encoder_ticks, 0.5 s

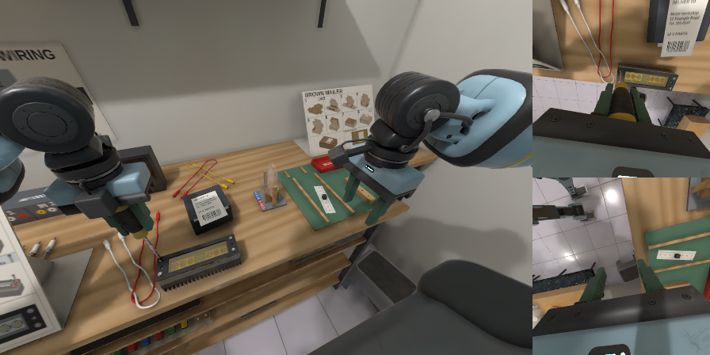R joints 133 71 -85 132 -72 101 -27, 354 -302 191, 0 0 -100, 100 -1 0, 55. L joints 126 32 -82 104 101 -101 -112, 468 124 194, 0 0 -100, -10 -99 0, 29. Torso joints 407. Base. Head -21 39. Camera 192 -31 474, 72 -28 -63, -36 -93 0
3560,2857,1079,3551,1230,3199,1745,55,3481,2414,1112,3235,3198,904,772,29,407,0,0,2048,1808,2494

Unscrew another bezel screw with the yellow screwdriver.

3561,2856,1080,3549,1231,3200,1744,55,3512,2424,1070,3237,3219,939,1530,0,406,0,0,2048,1808,2494
